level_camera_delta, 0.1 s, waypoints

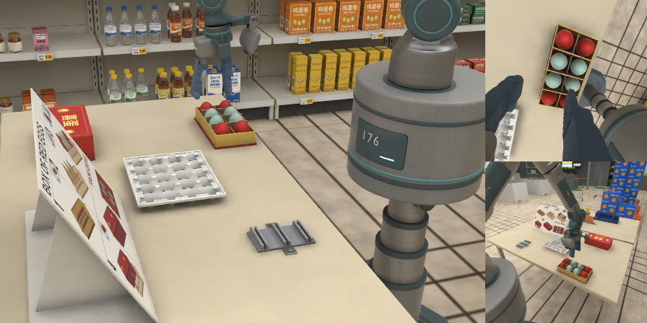R -32 548 1559, 13 99 4, 94 -14 31, 70. Base. Camera 673, 1 43 90, 100 -2 0

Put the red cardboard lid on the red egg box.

R500501500501501500500 B500499500
